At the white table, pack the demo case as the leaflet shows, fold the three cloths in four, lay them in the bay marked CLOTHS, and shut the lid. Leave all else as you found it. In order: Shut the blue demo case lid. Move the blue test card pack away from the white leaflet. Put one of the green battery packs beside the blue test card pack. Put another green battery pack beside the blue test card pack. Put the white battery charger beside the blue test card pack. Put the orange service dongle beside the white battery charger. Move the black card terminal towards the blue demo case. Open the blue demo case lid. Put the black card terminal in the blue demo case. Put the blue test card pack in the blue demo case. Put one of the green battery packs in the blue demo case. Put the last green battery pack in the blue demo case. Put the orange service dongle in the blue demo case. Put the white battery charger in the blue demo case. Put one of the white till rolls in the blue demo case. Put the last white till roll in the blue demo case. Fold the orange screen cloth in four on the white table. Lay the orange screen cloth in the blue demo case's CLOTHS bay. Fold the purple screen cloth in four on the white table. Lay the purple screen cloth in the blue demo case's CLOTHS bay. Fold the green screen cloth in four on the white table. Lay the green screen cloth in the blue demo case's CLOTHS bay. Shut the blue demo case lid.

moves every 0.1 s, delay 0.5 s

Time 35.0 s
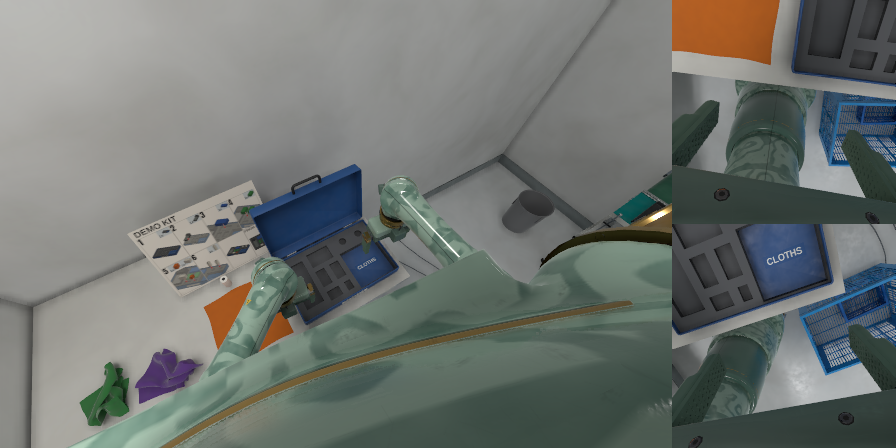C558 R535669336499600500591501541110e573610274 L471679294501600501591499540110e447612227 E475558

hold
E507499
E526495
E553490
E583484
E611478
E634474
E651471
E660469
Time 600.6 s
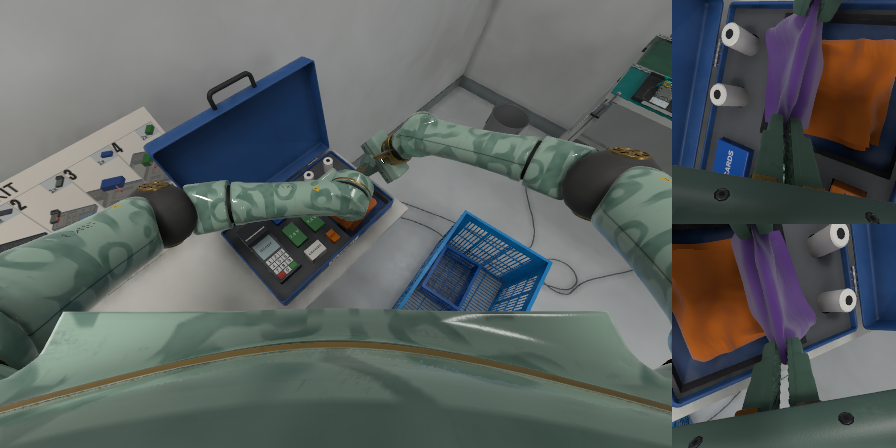C563 R518644360454586523440450563008e589570297 L501644343489582556560550438004e438583296 E500563

R506510494 L506511494499500499500
R506511494499500499500 L506511494
R506511494 L506511494e506501499
R505511495499500499500 L505511494499500499500
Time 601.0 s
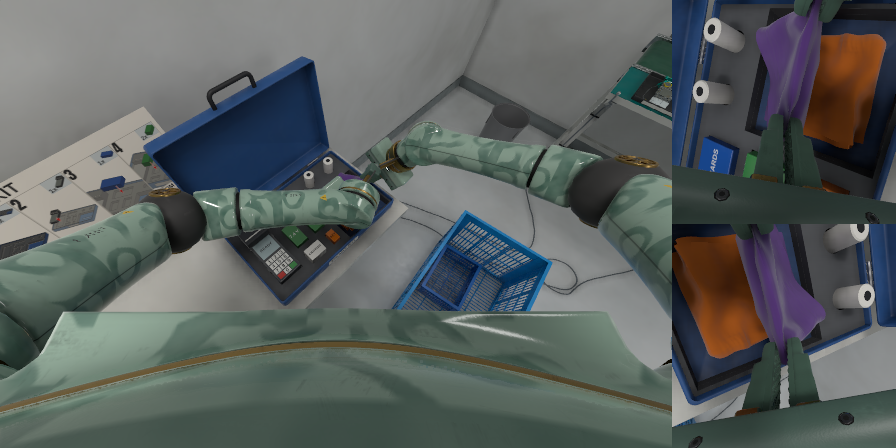C563 R521648357454586524440450563008e591572295 L504647340489582556560550438004e441585294 E500563

R504511496 L504510495
R503510496499500499500 L503510496499500499500
R503508496499500499500 L502509497499500499500
R502507497499500499500 L502507497499500499500
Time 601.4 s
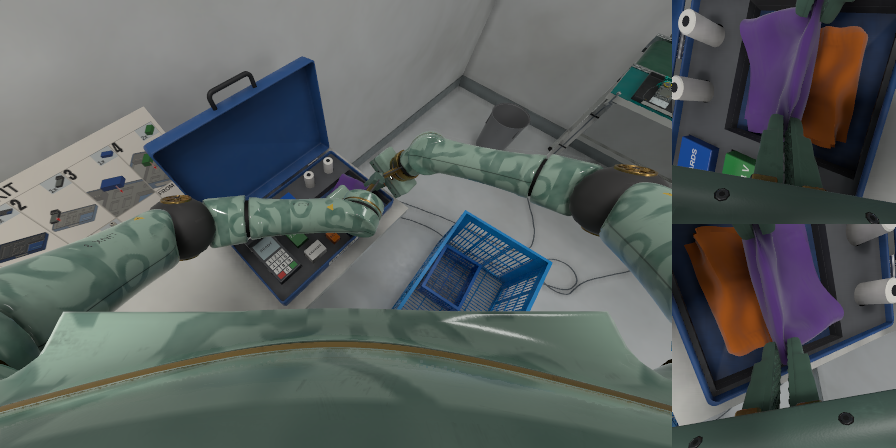C563 R524653354455586522440452564008e592574293 L507652337490583555561548437004e444587292 E500563

R502505499 L502504498
R501502499 L501502499
L500501499
hold
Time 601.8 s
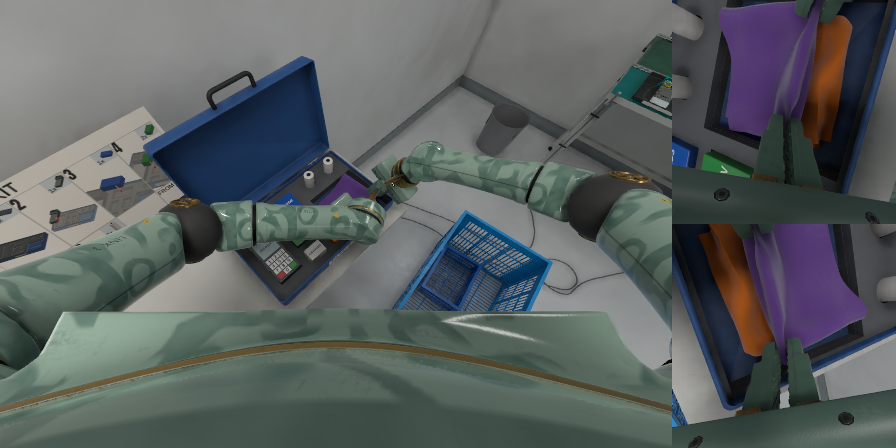C563 R525657352456587521439453564008e592576292 L509656335491584554562547437004e446588291 E500563

R500500500
hold
hold
hold
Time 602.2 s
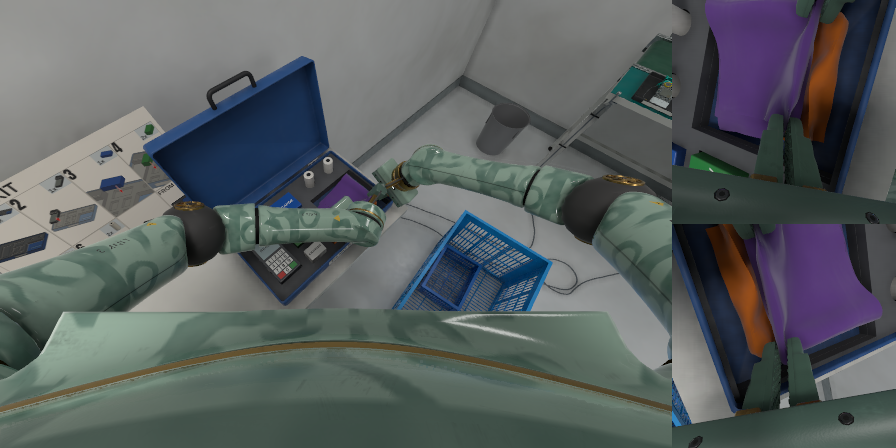C563 R526660352457588520439455565008e591577291 L510659335492584553562546436004e447589291 E500563

R502500499 L502500499
R504500499500500500506 L504500499500500500511
hold
R502499499500500500506 L501499500500500500517
R500498499 L500498500
R500497500 L500497499
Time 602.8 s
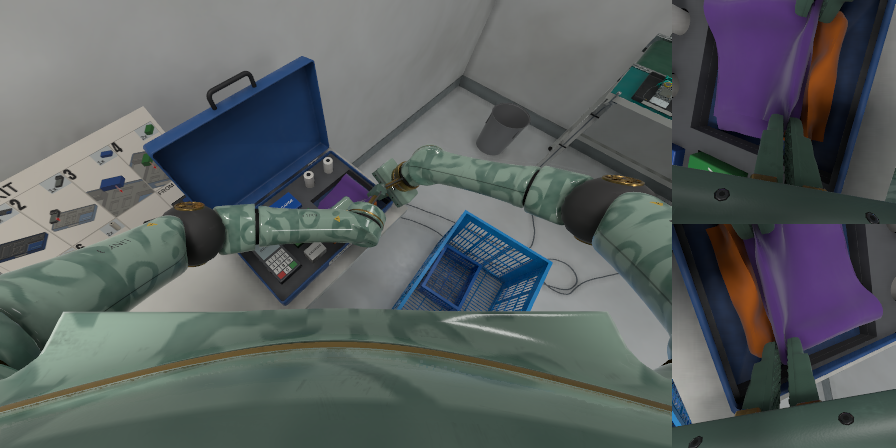C563 R526660352457588520439455565008e591577291 L510659334492584553562546436004e447589291 E500563

R502495499 L500495497
R504492498 L501493496
R505490497e509491501 L501491494
R506488497 L502488492
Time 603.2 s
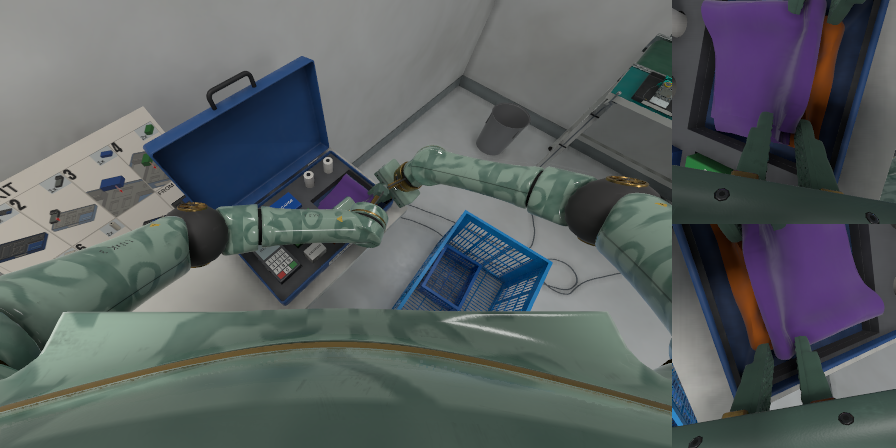C563 R528660351457588520439455565021e592576291 L511659334492584553562546436021e448589290 E500563

R507486496 L502487491
R508484495500500500503 L502485490500500500503
R510481494 L503481488
R510479494 L503480487e498500501
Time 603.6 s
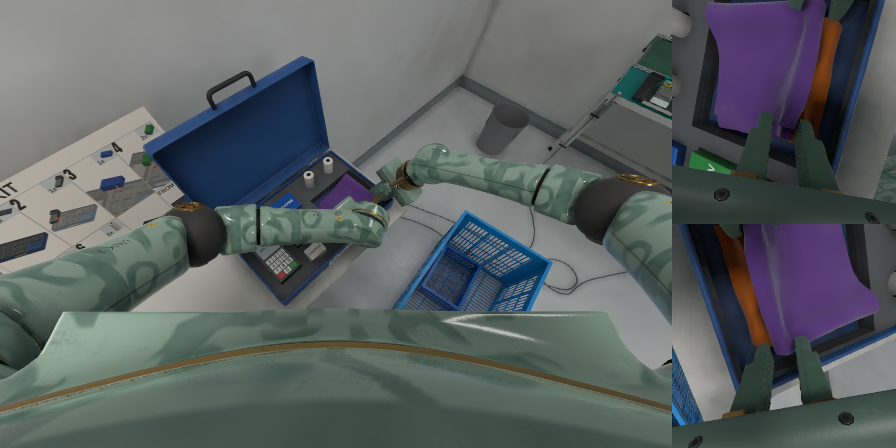C563 R528658351457588520439455565021e594575291 L511657333492584553562546436021e448589291 E500563

R507486497 L502488491
R502496499 L500496497
hold
hold
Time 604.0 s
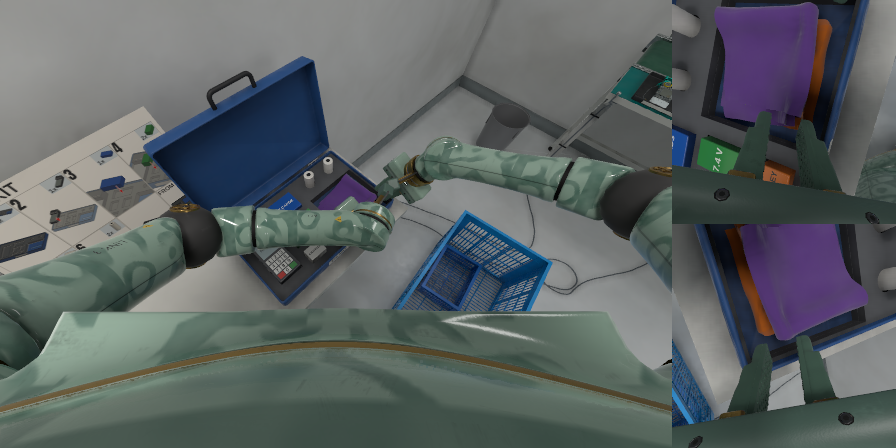C563 R532651349457588521439455565024e600571290 L512650329492584553562546436024e446589290 E500563

hold
hold
hold
hold
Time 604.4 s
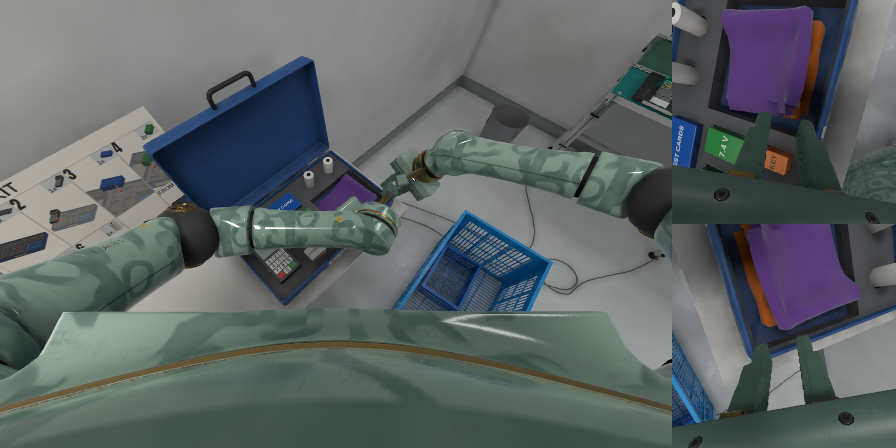C563 R535646348457588520439455565024e604568289 L513646326492584553562546436024e445589290 E500563

hold
R499499500
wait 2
R500500500
R500500500500500499496 L500500500499500500496
R497500500498500498500 L500501503497500499500
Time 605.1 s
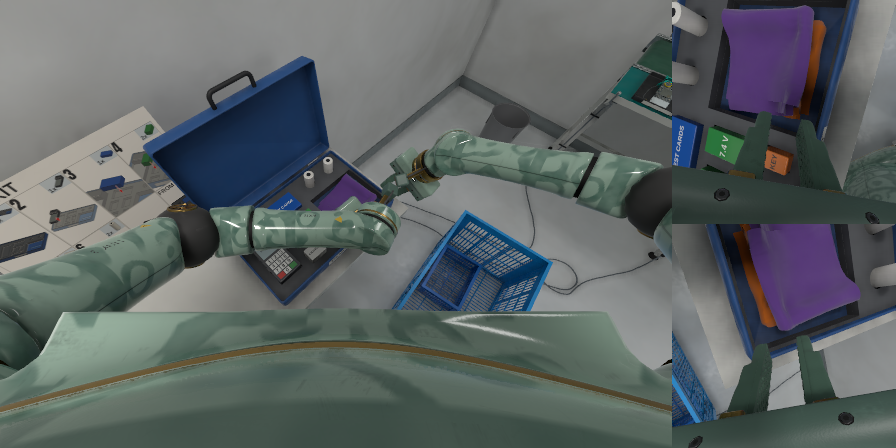C563 R535646348457588520439455565024e604568289 L513646326492584553562546436024e445589290 E500563

R493501501496500497489 L499501506495500497490
R488503503493499495500 L497502511492499495500
R484504504490499493497 L496504515489499494496
R482507505489499492500 L494507517488499493500
R483510508489499491495 L493510516488499492495
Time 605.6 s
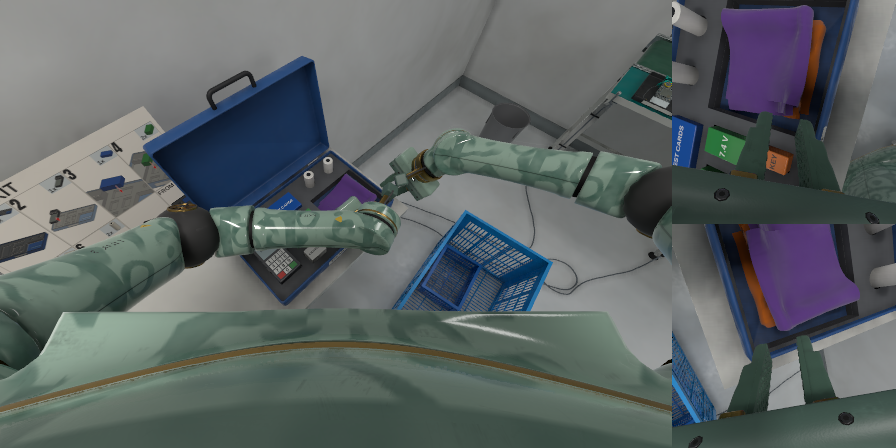C563 R534646348457588520439455565021e604568289 L513646326492585552562545436020e445589290 E500563

R487512509491500492500 L492512513490500492500
R490514508493500493500 L491514510493500493500
R493515505494500493500 L493516506494500494500
R497514503495500494500 L496515502495500495500
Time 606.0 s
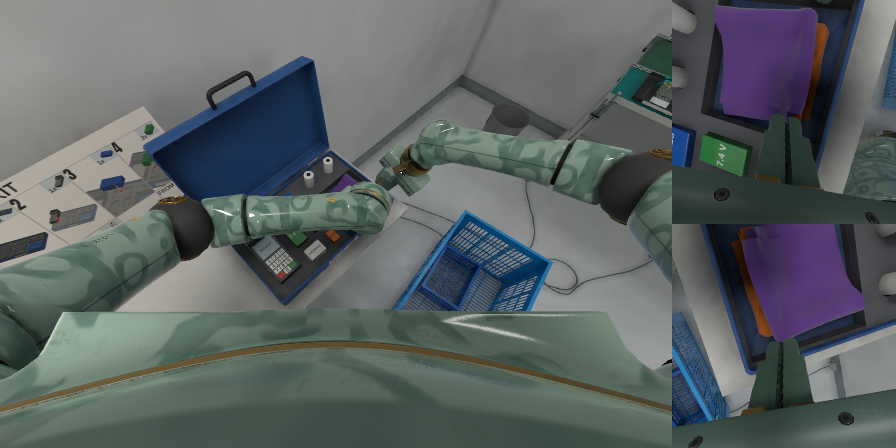C563 R530648349463592510435467569003e595567295 L512647330497591542565533432002e443587293 E500563

R501513500496500495500 L500512499496500495500
R503510497497500496500 L503509497497500496500
R505507494498500497500 L505507495497500497500
R507504493498500498500 L507504492497500497500
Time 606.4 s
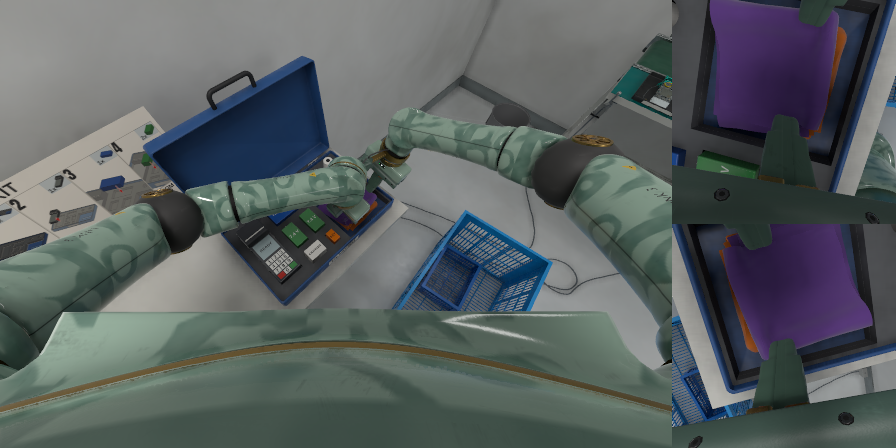C563 R524652352473596497432483571000e576569301 L509652336506596528568517429000e439585294 E500563

R509503492498500498500 L508503491498500498500
R508502492498500498500 L508502491499500499500
R508502492 L507502492
R507501492 L507501492
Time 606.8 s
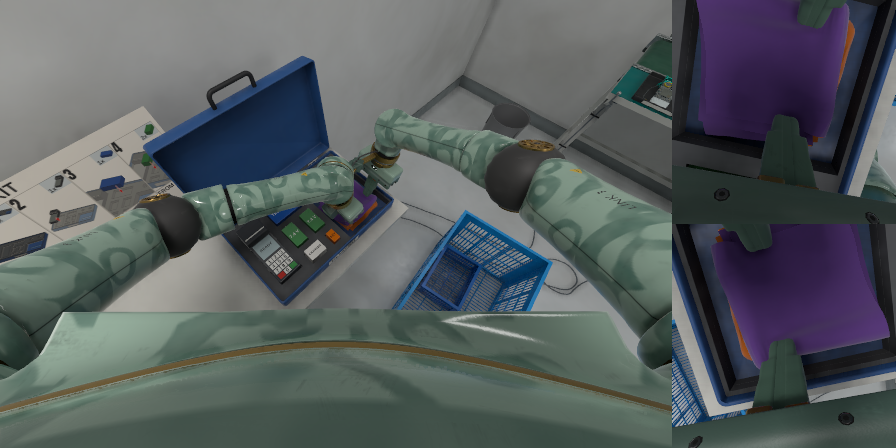C563 R523659353482598489431495572000e563572302 L508659337514597520569505428000e439587293 E500563

R506499493 L507499493
R505496494 L505496495
R504491497 L503492497
R501487498e511490503 L501487498
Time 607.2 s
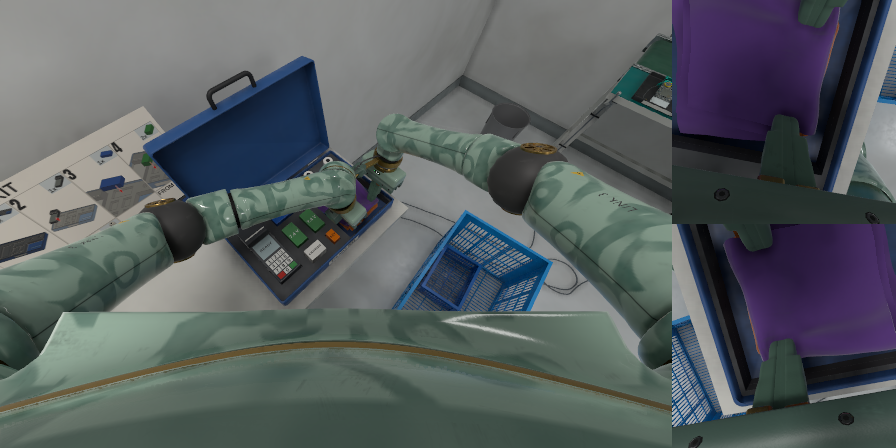C563 R526660350485598486431500572000e565572301 L512660334517597517569501428000e440588292 E500563

R500483499e511487503 L501483499
R501480499500500500500 L501480499
R502477499 L502477498e495491508
R502477498 L502477498
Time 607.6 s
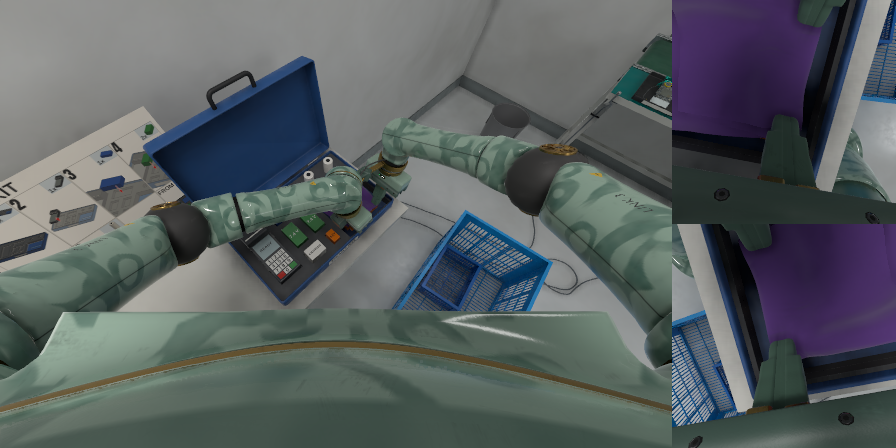C563 R529660347485598486431500572000e572572301 L514660331517597517569501428000e441589291 E500563

R501482498 L501483499
R500488499 L500489499
L500494499
hold
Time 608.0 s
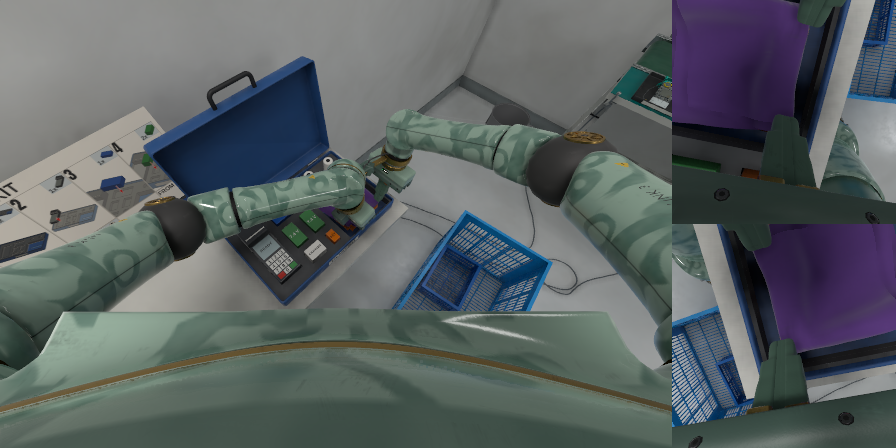C563 R530653346485598486431500572000e577568302 L515653330517597517569501428000e440587293 E500563

R500500499
hold
R500499499500501500510 L500499500500500500510
R501496497500502500507 L496496497500501500507
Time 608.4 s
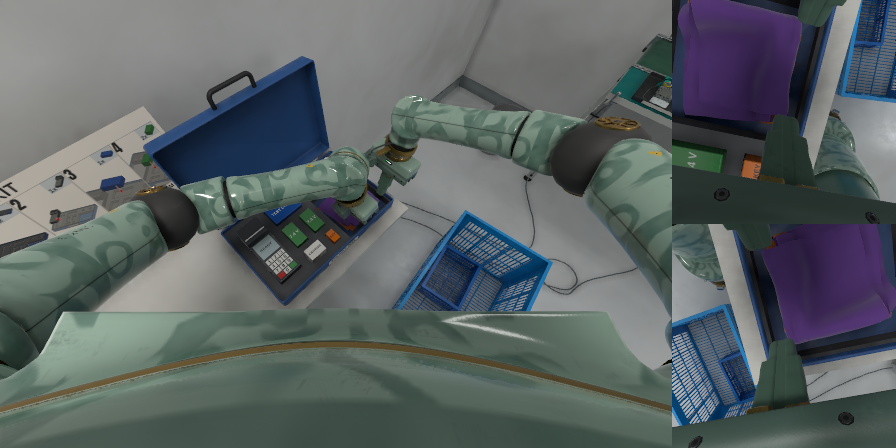C563 R530645346485598486431500572000e582563303 L515646330517597517569501428000e438584295 E500563

R503491494500504500511 L491491494499502500513
R505483489500508500500 L485484488499504500500
R508477484500511500510 L479478484499505501512
R509474480500513500500 L475474481499506501500
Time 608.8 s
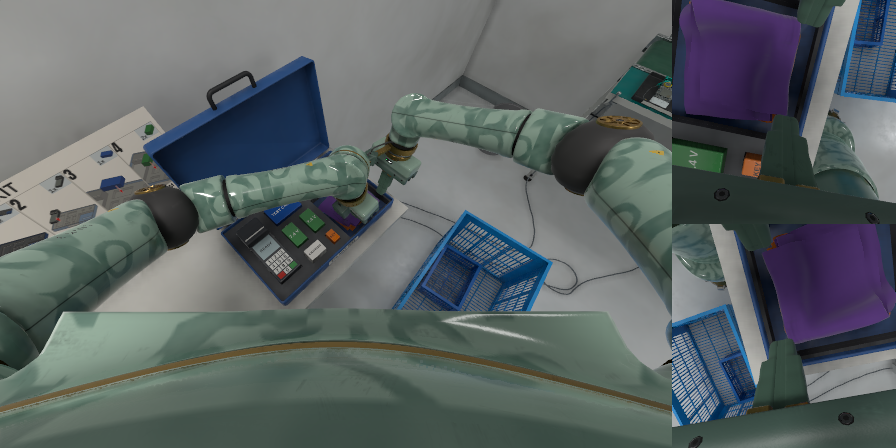C563 R530645346485598485431500572000e582563303 L515645330517597517569501428000e438584295 E500563

R509473479500515500507 L473472480499506501508
R507475478500515501500e526480492 L472474480499506502500
R504477477499515501504 L473478480498506502506
R502481475499516501500 L474482480498505502500
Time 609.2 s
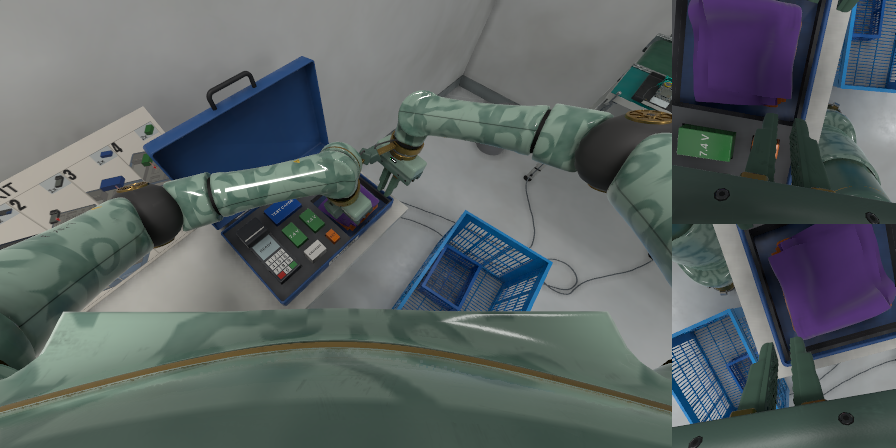C563 R532640342484598487438500579023e587560302 L510640326518597515566500425024e433583296 E500563

R499485474499516502500 L474486480499504501506
R498487474499516502500 L474487480499503501500
R497488474499515502505 L475487482499503502505
R497488475499515502500 L476488483498504502500
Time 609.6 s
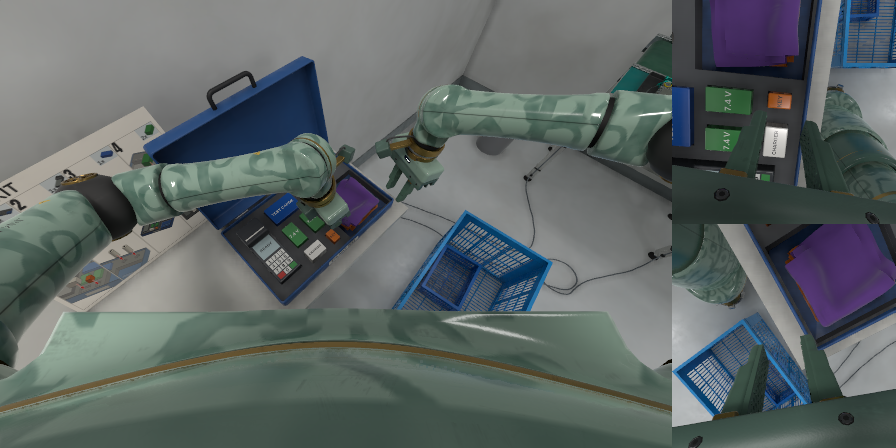C563 R535630334481598491454499589030e601552298 L500630319517598514560501420032e419578296 E500563

R498489477499514502500 L478490483498504501500
R499492483499510501500 L484492488
R499495489499506501500 L490495492500501501500
R500498495500503501500 L495498496500501501500
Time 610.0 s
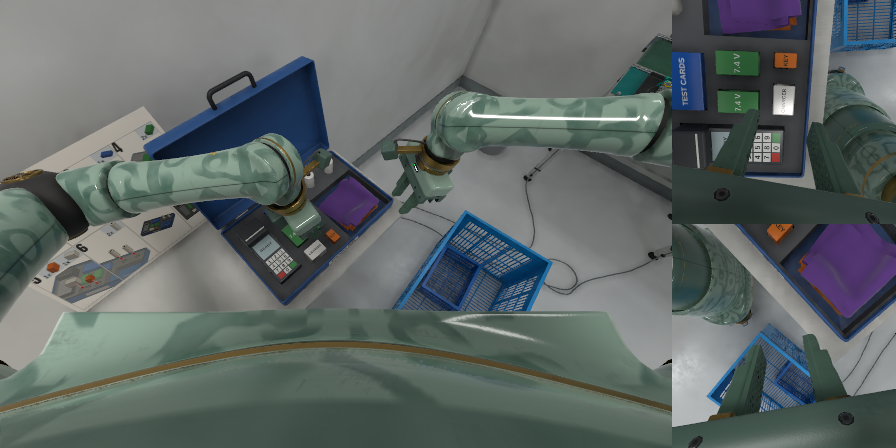C563 R535623323477597496478499598034e609547293 L488623310517598511554500416044e407574294 E500563

R500499498500501500500
hold
hold
R500500500
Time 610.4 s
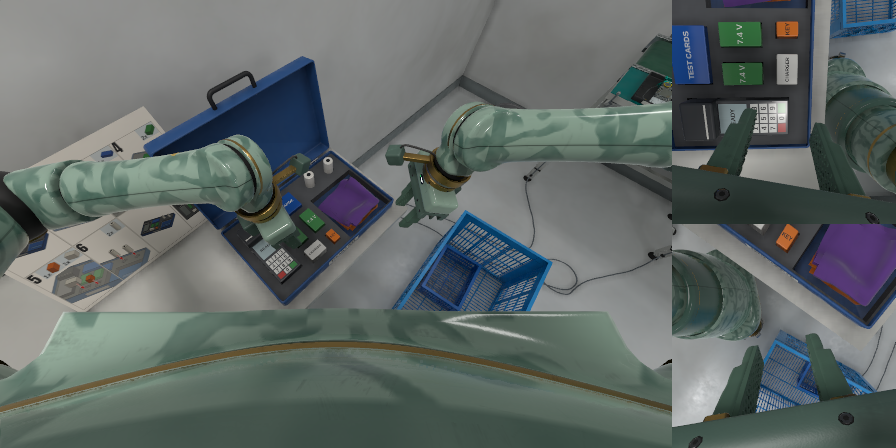C563 R534618313474597500499500600039e614545290 L478618304516598509550500414049e398570292 E500563

B500502506
B499505516
B498508528
B497511539
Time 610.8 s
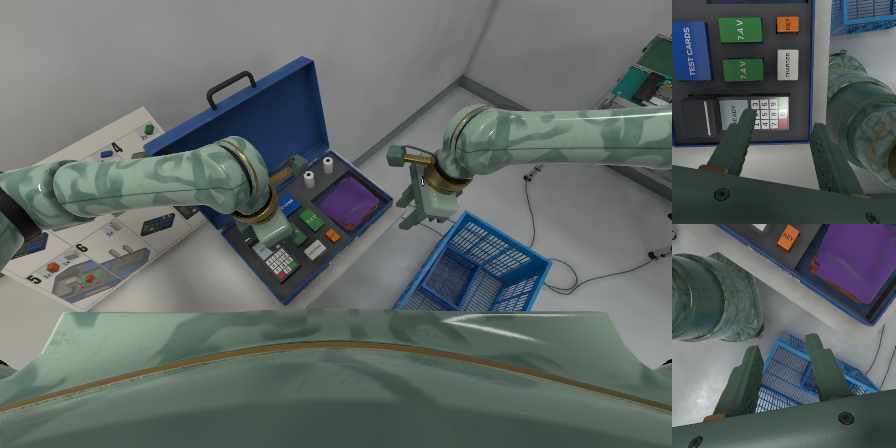C563 R534618312474597500501500600039e614545289 L477618303515598509549500413049e397569291 E500563

B496514549
B495517557
B494519564
B493521570
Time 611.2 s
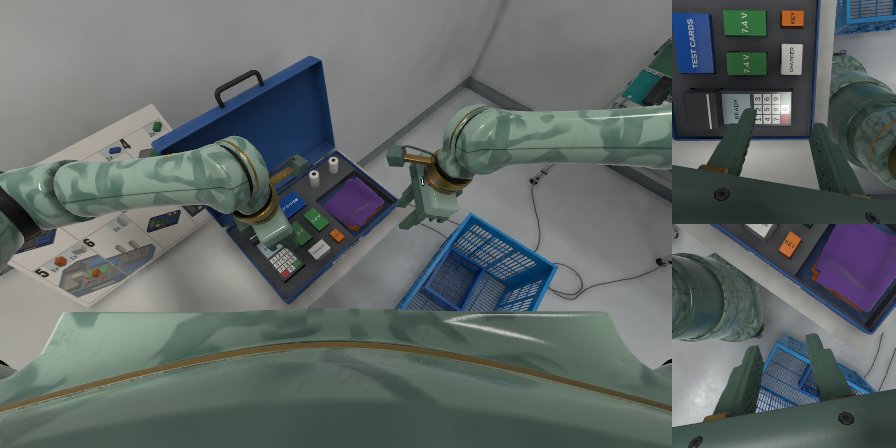C563 R534618312474597500500500600039e615545288 L477618303515599509549500413049e398569292 E500563

B493521574
B494521575
B493522576
B493522574
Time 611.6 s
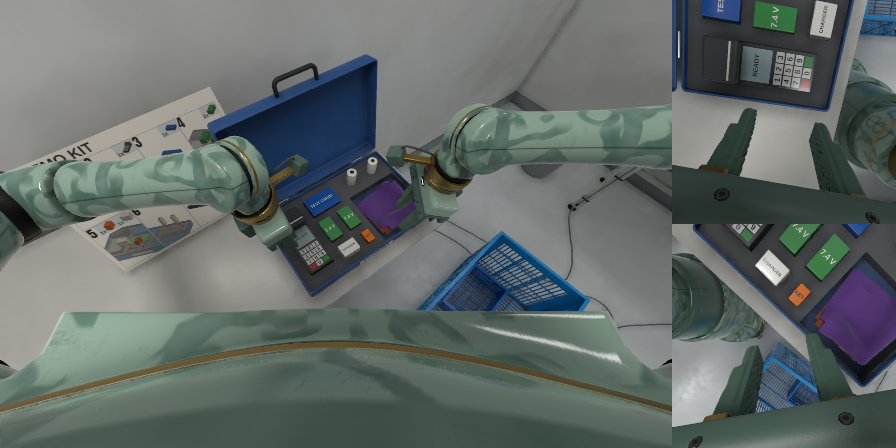C563 R534618312474597500500500600039e617545286 L477618303515599509549500413049e399569294 E500563

B494521571
B495519564
B495517557
L502499500 B495515551
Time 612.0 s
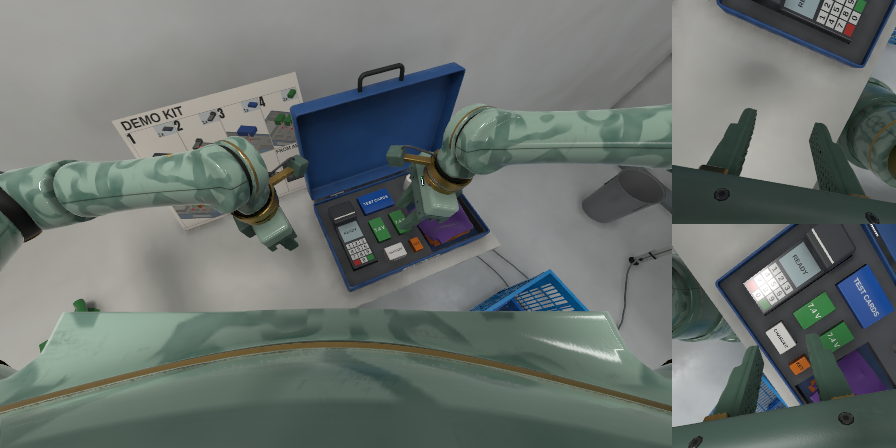C563 R534618312474597500500500600039e617545286 L477618303515598509549500413049e400569294 E500563

B497512540
B498509530
B498505518
B499502507
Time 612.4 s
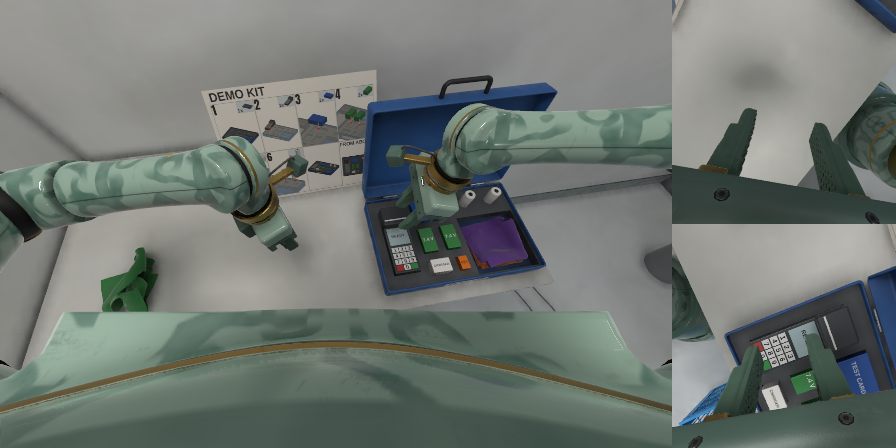C563 R534618312474597500500500600039e617545286 L477618303515598509549500413049e400569293 E500563

hold
hold
hold
hold
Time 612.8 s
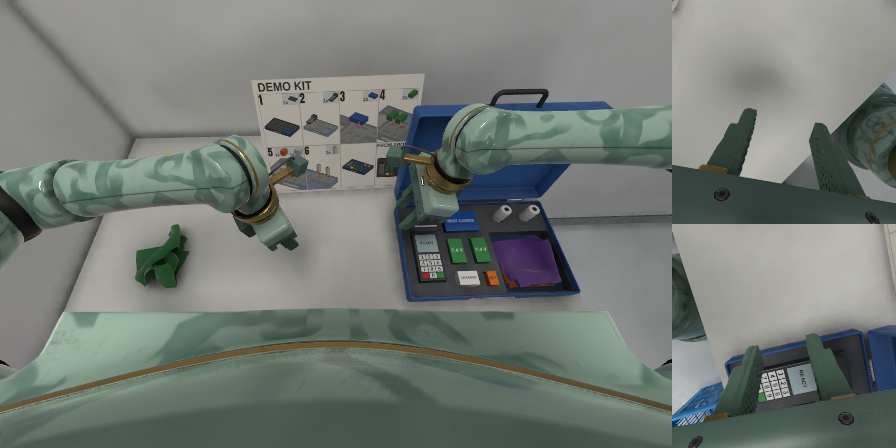C563 R534618312474597500500500600039e616545288 L478618303515598509549500413049e398569292 E500563

hold
hold
R499500499500500501500 L494500500500498500500
R497500499500500502500 L486501499500496500500
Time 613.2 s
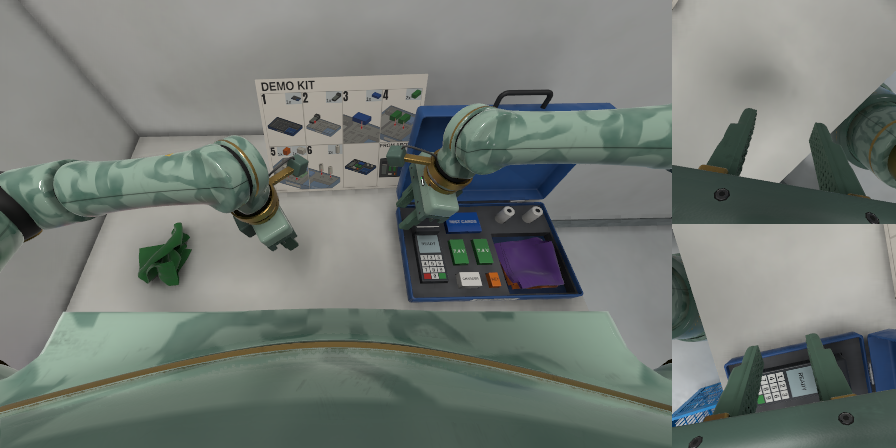C563 R534618312474597500500500600039e614545289 L477617303515598509549500413049e397569291 E500563

R495499498500500503500 L475502498501492499500
R493499497500500504500 L465503498501489499496
R492499496500500505500 L460503498500488499500
R492500496500499505500 L456504499500487499500
R492500496500499505500 L456504499501487500500
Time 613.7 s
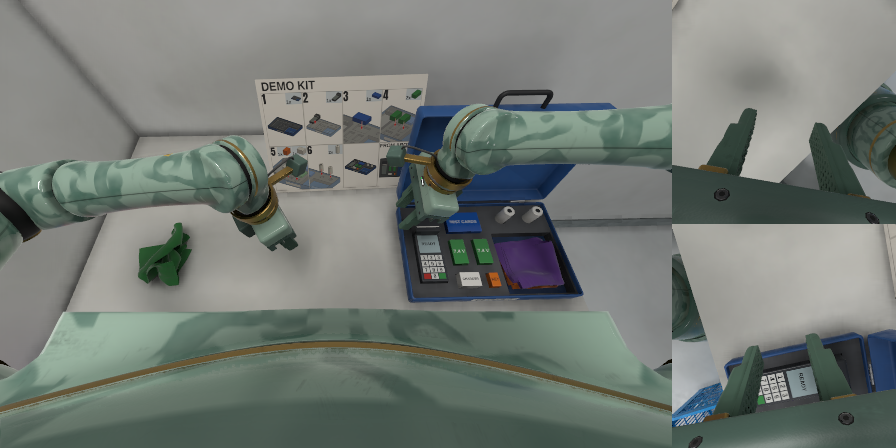C563 R534618312474596500500500600039e614545289 L476618303515598509551500414049e396569290 E500563

R492499497500500505500 L457504498501486500496
R492500497500500506500 L457504498501486499500
R493501497500500506500 L457505499501486499500
R493501498500500507500 L458508500501485500500
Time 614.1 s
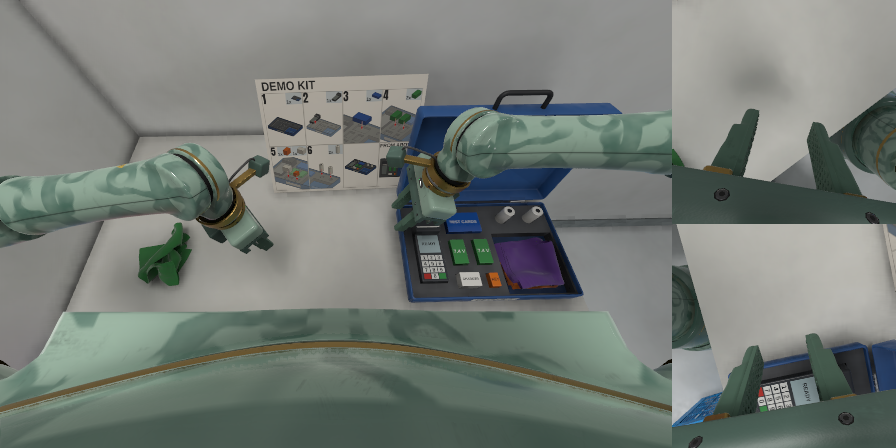C563 R531618311469595500500500600039e615547288 L465619303515598512561500421045e383566280 E500563

R494501498500500507500 L460510501501485500500
R495502499500500508500 L461512501502485500500
R494503499500500508500 L460513501502484500500
R495503500500500508500 L460513501502483499500
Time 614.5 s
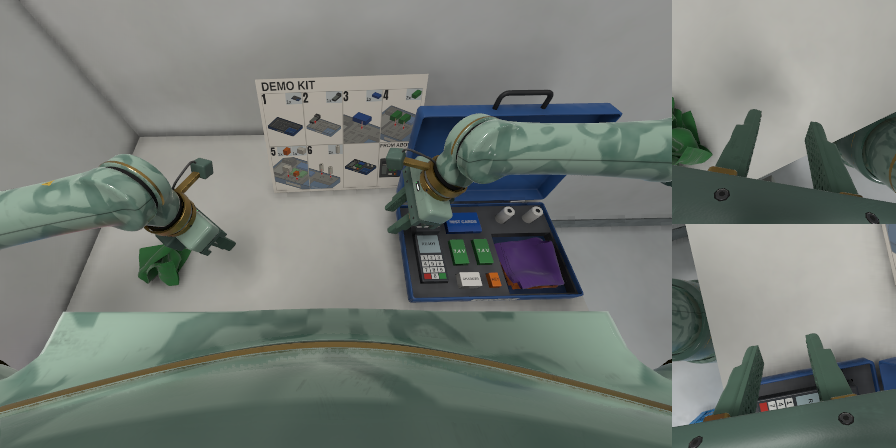C563 R527618310460592500499500600039e616549287 L443621303513598516578500437041e370557264 E500563

R495502500500500508500 L462512501502484499500
R495502499500500508500 L464511501501485500500
R496502500500500507500 L467511501501486500500
R497501500500500505500 L475508501501490500500
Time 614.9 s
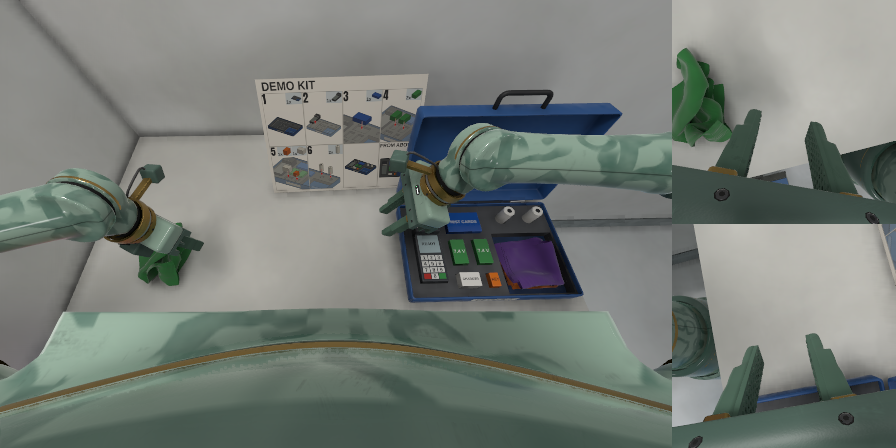C563 R525618309451587500499500600039e617552284 L425625303509597520590500457041e364548252 E500563

R498500500500500504500 L484505500501494500500
L493502500
L499500500500499500500
L500499500
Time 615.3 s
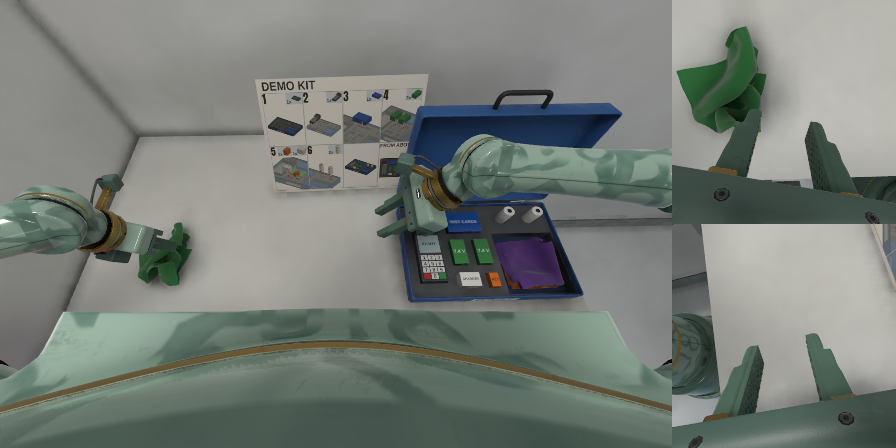C563 R522620309440580500500500600039e619555281 L408631304505597524598500481041e362542245 E500563

hold
hold
hold
hold
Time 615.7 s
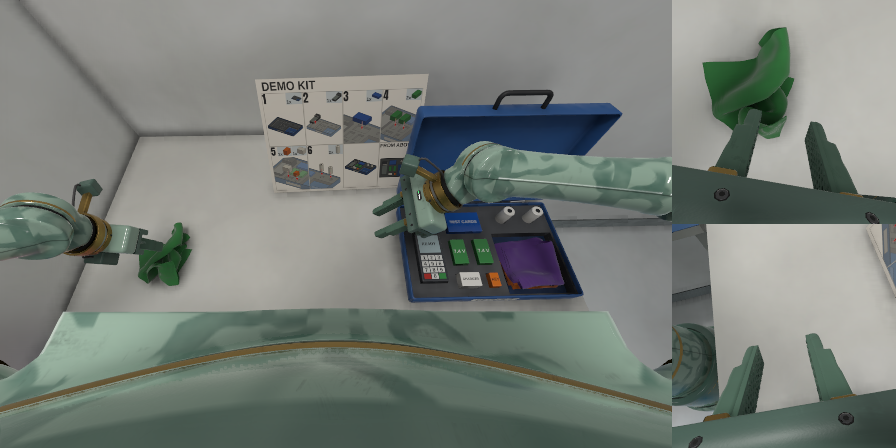C563 R521620309436577500500500600039e619556280 L400634305503597526600500491041e362540243 E500563

L501500500
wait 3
L500499500499498501500
L500500500498494502497
L499501501497490502500
L498501502495486503500
L498501503494484504500
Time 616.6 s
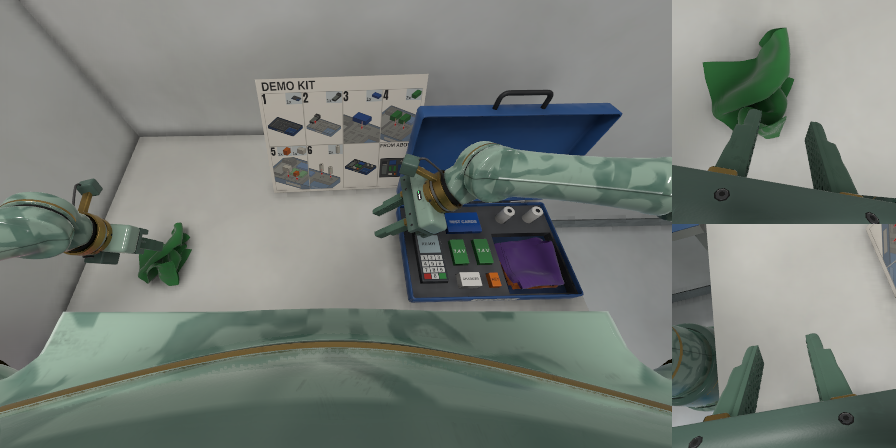C563 R521620309436577500500500600039e619556280 L400634305502597526600500492041e362540243 E500563

L498501502494483504500
L499501502493483504500
L499502502493483504497
L499502502494483504500
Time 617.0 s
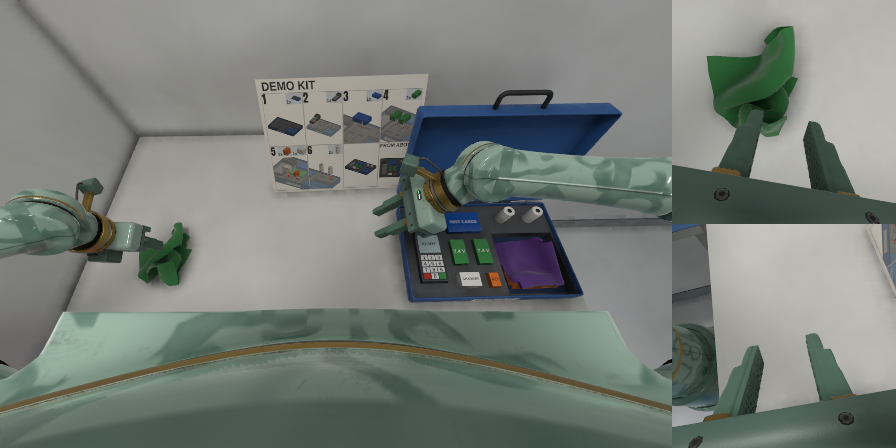C563 R521620309436577500500500600039e619556280 L400634305499597524600501498038e362542245 E500563

L499501502494484505500
L499501501493484505500
L499500502494483504497
L500501502494483504500
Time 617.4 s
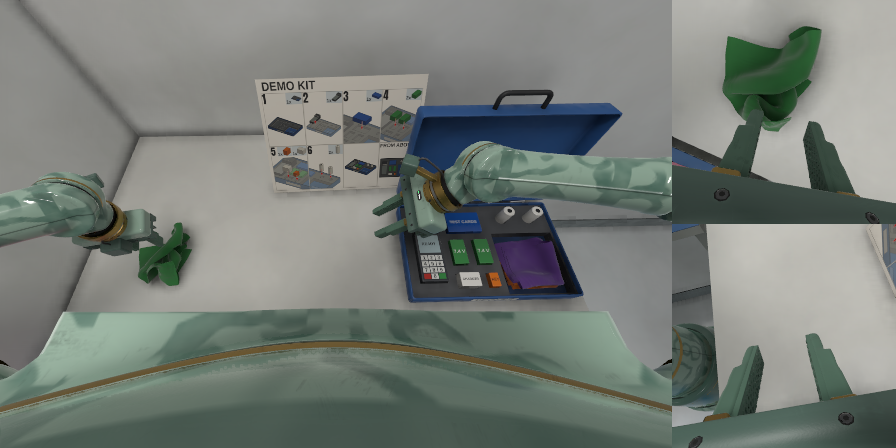C563 R521620309436577500500500600039e619556280 L399635307488599511596509525038e364548250 E500563

L500501501493483504500
L500501501493483504500
L500500502494483504500
L500501502494483504500
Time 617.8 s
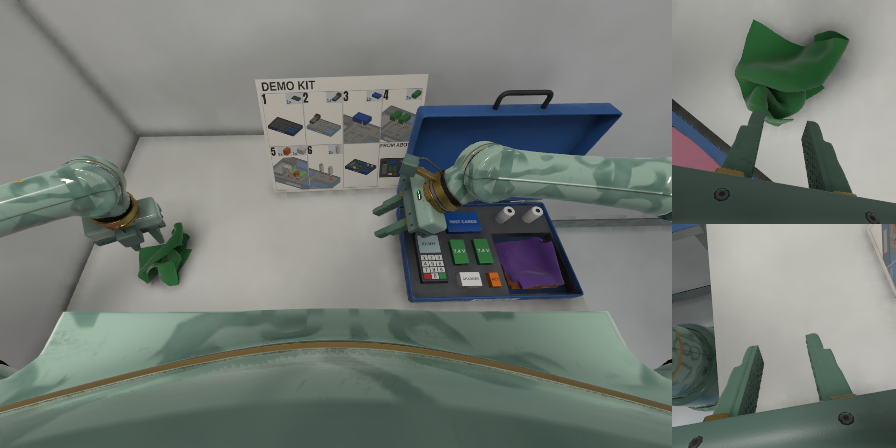C563 R521620309436577500500500600039e619556280 L398635307480598497586519547035e367554257 E500563

L500503501494483504497
L500504501494483504500
L500505502494484504500
L501505502494484504500
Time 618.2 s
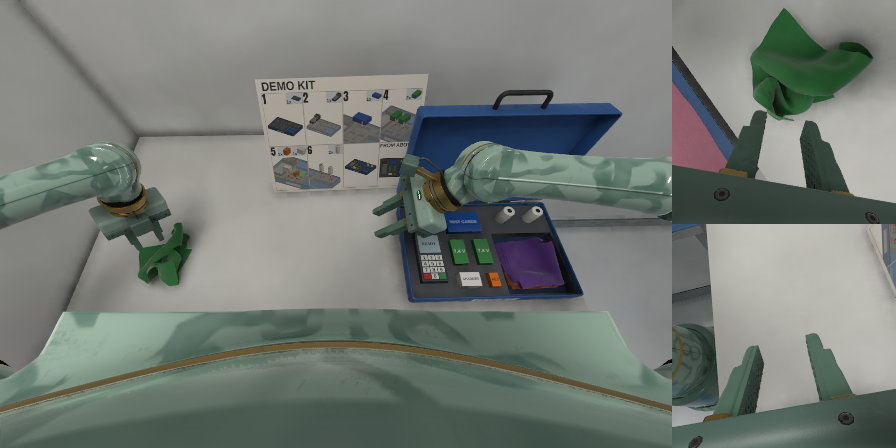C563 R521620309436577500500500600039e619556280 L398636308476596483572529564032e370558264 E500563

L501505502494483504500
L501505503494483504500
L502506502493483504500
L502505502494483504500
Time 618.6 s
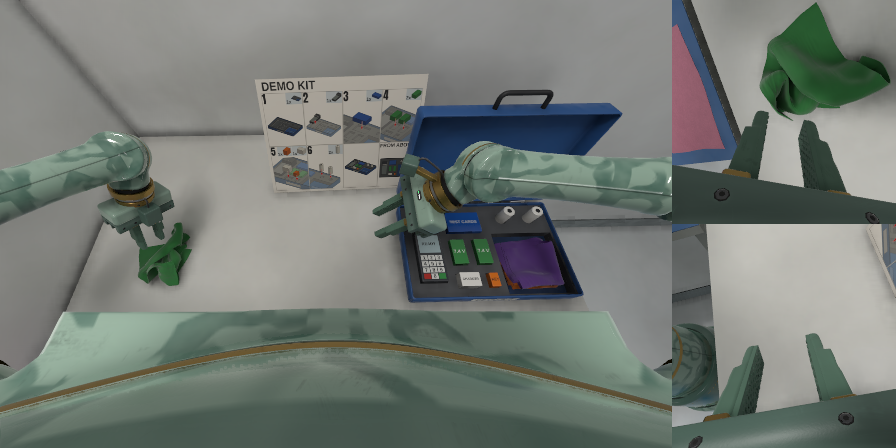C563 R521620309436577500500500600039e619556280 L398637309477591466548541578029e375561270 E500563

L501505503494484504497
L501505503494484504497
L502505502494484504500
L502506501495485504500
